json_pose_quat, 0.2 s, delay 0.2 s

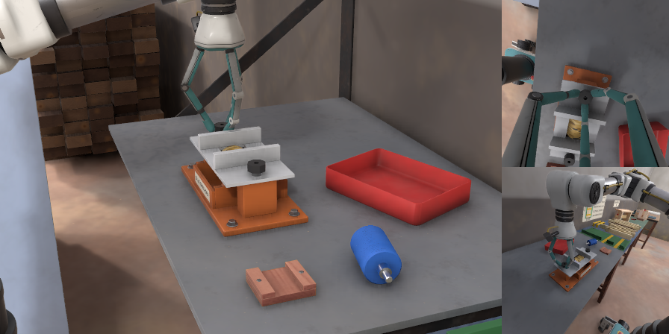R 463 138 895, 0 0 -100, 98 -18 0, 23, tips 0 -18 198, 15 10 199, -15 7 199. Camera 270 -1012 1297, 19 90 -38, 98 -21 -2
{"arm": {"position": [0.463, 0.138, 0.895], "rotation": [0.001, -0.769, -0.639, 0.002], "gripper": 0.023, "thumb": [0.000, -0.018, 0.198], "index": [0.015, 0.010, 0.199], "middle": [-0.015, 0.007, 0.199]}}

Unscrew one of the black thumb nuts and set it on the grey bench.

{"arm": {"position": [0.463, 0.139, 0.895], "rotation": [0.001, -0.306, -0.952, 0.001], "gripper": 0.007, "thumb": [0.000, -0.005, 0.193], "index": [-0.004, -0.002, 0.190], "middle": [0.007, -0.004, 0.190]}}
